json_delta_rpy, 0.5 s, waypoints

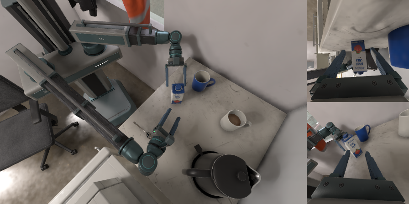R 707 304 983, -48 83 -28, 81 30 -51, 48. L 557 433 930, 73 -46 -50, 54 84 1, 80. Camera 858 145 1585, -39 18 -90, 53 84 -6

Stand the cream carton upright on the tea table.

{"done": true}
